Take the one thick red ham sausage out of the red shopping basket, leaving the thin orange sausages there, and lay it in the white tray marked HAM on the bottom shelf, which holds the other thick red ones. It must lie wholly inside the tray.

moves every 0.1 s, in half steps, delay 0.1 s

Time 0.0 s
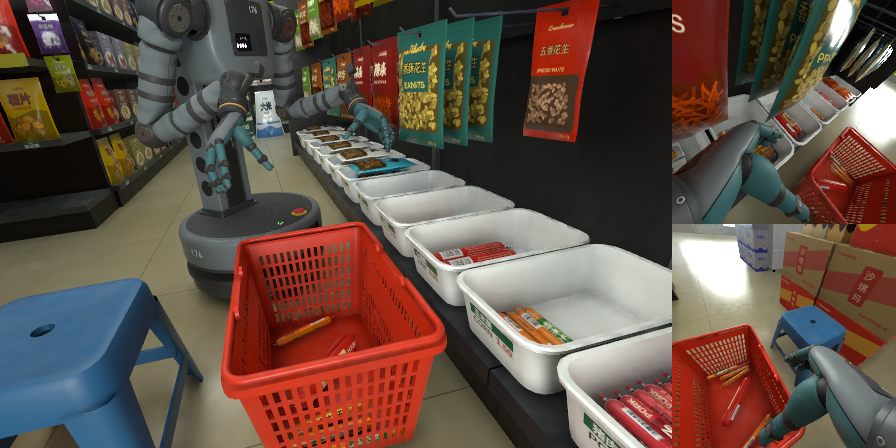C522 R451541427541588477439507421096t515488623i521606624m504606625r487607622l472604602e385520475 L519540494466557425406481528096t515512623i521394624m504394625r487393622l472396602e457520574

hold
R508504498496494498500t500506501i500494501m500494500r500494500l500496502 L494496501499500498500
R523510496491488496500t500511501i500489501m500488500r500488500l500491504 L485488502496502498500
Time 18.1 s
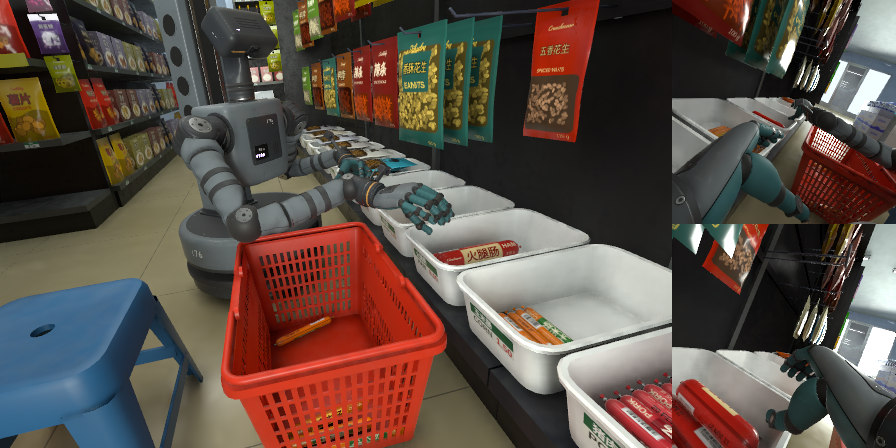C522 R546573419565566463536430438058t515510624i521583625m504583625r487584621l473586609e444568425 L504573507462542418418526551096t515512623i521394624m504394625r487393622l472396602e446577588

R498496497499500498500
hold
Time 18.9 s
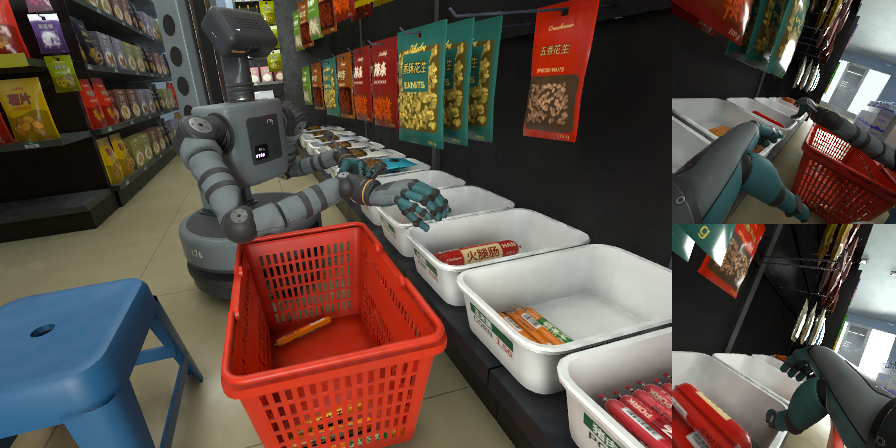C522 R545571419565566462536429439058t515510624i521583625m504583625r487584621l473586609e443568424 L504573507462542418418526551096t515512623i521394624m504394625r487393622l472396602e446577588

hold
hold
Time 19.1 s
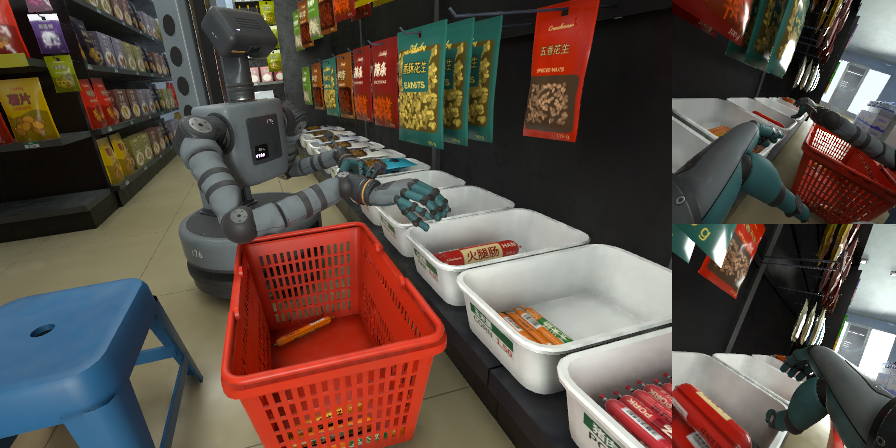C522 R544571419566566462536429439058t515510624i521583625m504583625r487584621l473586609e443568424 L504573507462542418418526551096t515512623i521394624m504394625r487393622l472396602e446577588

hold
hold
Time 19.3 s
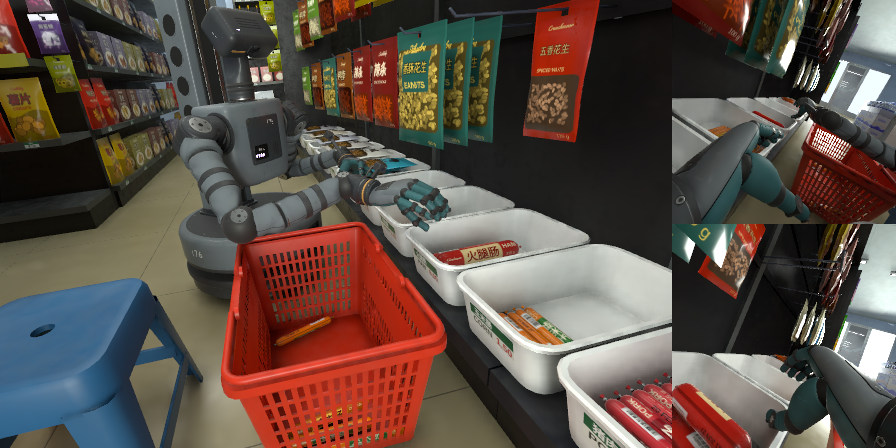C522 R544571419565566462536429439058t515510624i521583625m504583625r487584621l473586609e443568424 L504573507462542418418526551096t515512623i521394624m504394625r487393622l472396602e446577588

done
